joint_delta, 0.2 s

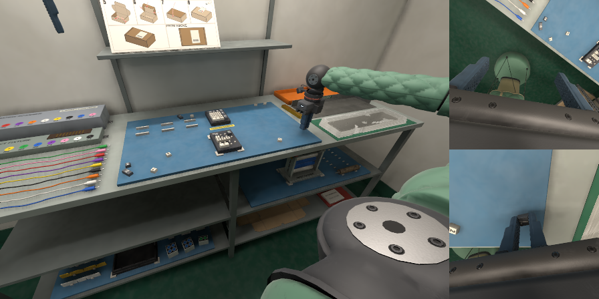R joints 69 107 -72 108 95 -86 10, 464 -798 46, 0 0 -100, -14 -99 0, 17. L joints 125 26 -88 97 -57 102 -104, 640 -27 437, 0 0 -100, 0 -100 0, 110. Torso joints 488. Base. Camera 124 -61 461, 62 -51 -60, -64 -77 0

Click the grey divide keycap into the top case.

R499471525526497479450495 B500500500
